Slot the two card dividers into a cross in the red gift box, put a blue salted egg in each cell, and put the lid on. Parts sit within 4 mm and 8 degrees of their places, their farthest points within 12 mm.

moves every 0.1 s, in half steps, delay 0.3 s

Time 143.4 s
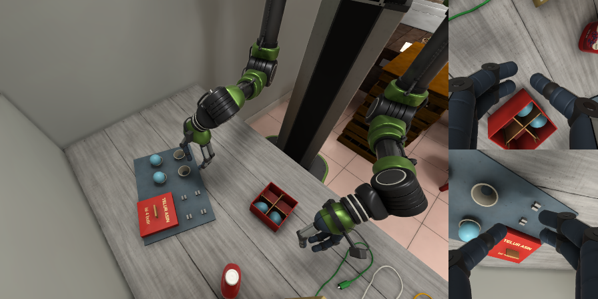C553 R470639346487596474584497446035t500473645i512525647m488525647e531607425 L551639281473594477404471494014t500516645i512485646m488485647e624608368

R387512565502526508500
R395514559502524506500
R416518544502518506500
R443518529500512504500
R471514515
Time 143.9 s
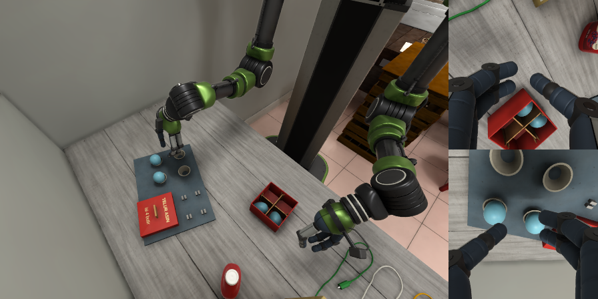C553 R444642360478595479570501429035t500473645i512525647m488525647e525606424 L551639281473594477404471494014t500516645i512485646m488485647e624608368

hold
hold
hold
hold
hold
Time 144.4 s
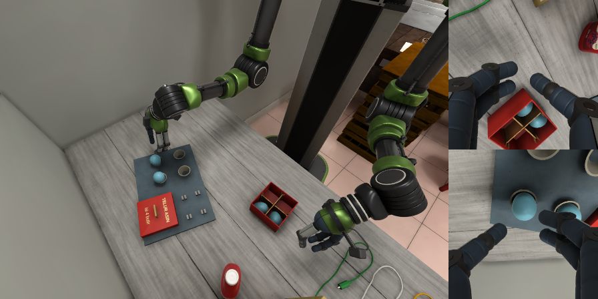C553 R433645365474595481565502424035t500473645i512525647m488525647e521605422 L551639281473594477404471494014t500516645i512485646m488485647e624608369

R502498500
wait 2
R498510498t500498500i500503500m500503500
R494524494
R490542492t500498500
R486550489
R486550489502500500500
R488544491
